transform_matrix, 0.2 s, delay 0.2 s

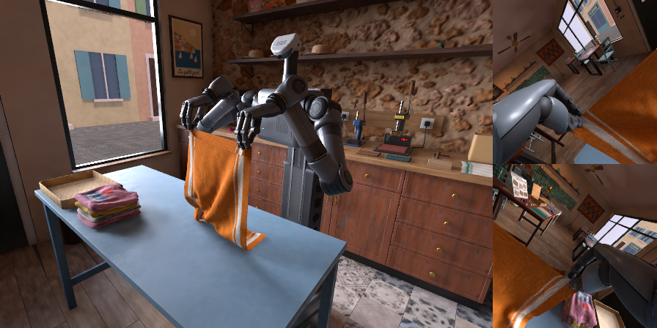R 515 -57 407, 32 2 -95, 94 10 32, 0, tips 14 42 124, 24 55 125, 6 55 126, -13 49 121. L 508 265 402, 32 -2 -95, -94 10 -32, 0, tips 16 -36 124, 24 -50 125, 6 -50 126, -13 -48 121. Base. Camera 937 834 562, -59 -75 -30, -79 61 2
right matrix: -0.096 0.943 0.320 0.515 0.995 0.096 0.017 -0.057 -0.015 0.320 -0.947 0.407; gripper: 0.000; thumb: 0.014 0.042 0.124; index: 0.024 0.055 0.125; middle: 0.006 0.055 0.126; ring: -0.013 0.049 0.121
left matrix: -0.102 -0.943 0.316 0.508 -0.995 0.101 -0.019 0.265 -0.014 -0.316 -0.949 0.402; gripper: 0.000; thumb: 0.016 -0.036 0.124; index: 0.024 -0.050 0.125; middle: 0.006 -0.050 0.126; ring: -0.013 -0.048 0.121
base: 0.000 0.000 0.000

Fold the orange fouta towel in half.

right matrix: -0.090 0.944 0.318 0.516 0.996 0.091 0.013 -0.059 -0.016 0.318 -0.948 0.407; thumb: 0.022 0.078 0.106; index: 0.023 0.037 0.116; middle: 0.006 0.042 0.119
left matrix: -0.100 -0.944 0.316 0.509 -0.995 0.100 -0.017 0.268 -0.015 -0.316 -0.949 0.401; thumb: 0.021 -0.073 0.106; index: 0.022 -0.028 0.114; middle: 0.006 -0.037 0.119
base: 0.000 0.000 0.200
